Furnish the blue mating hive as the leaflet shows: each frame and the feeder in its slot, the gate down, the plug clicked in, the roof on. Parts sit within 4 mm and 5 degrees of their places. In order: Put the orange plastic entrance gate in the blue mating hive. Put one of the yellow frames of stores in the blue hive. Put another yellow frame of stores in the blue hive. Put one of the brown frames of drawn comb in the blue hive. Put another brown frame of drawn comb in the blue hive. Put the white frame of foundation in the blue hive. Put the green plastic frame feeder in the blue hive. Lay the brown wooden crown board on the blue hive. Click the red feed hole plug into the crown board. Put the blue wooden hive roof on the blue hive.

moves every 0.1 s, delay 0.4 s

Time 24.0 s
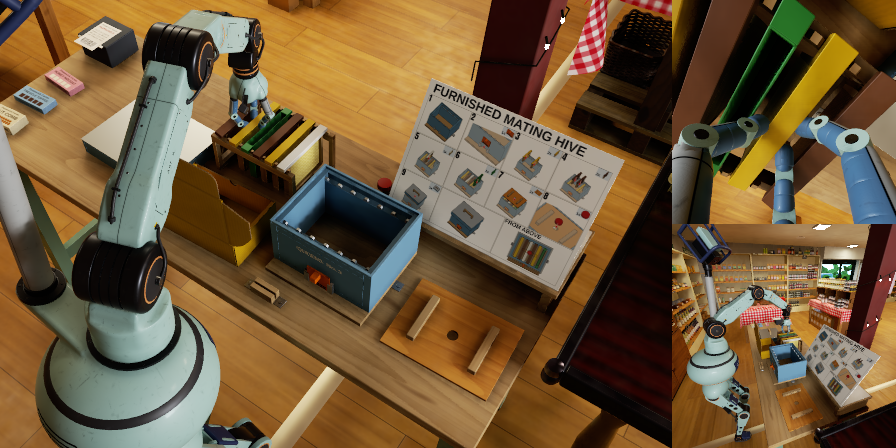C551 R452785562501600500414501552025t500476646i514511648m483510646e437682488

Ri493492498
Ri496494497
Rt500506498i489489492m509495496
Rt500513495i481484485m517490490
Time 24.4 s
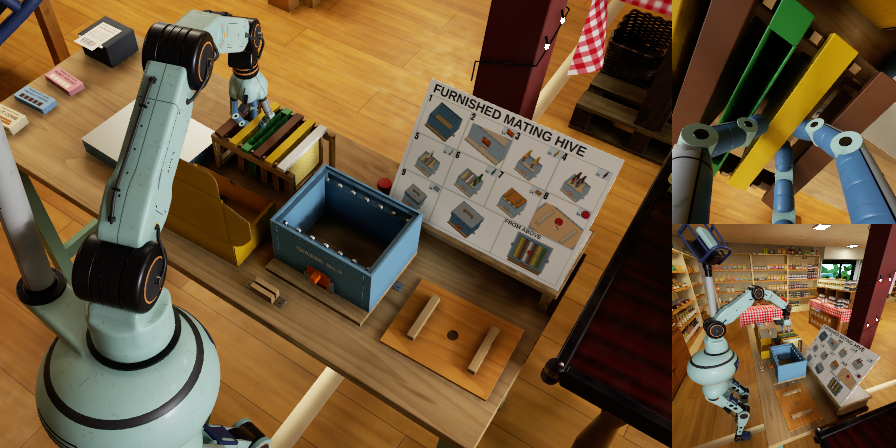C551 R452785562501600500414501552023t500476646i511510649m483510646e437682488

Rt500517492i476481481m522487486
Rt500517493i481481484m516488490
Ri486482487m511488492
Ri487481487
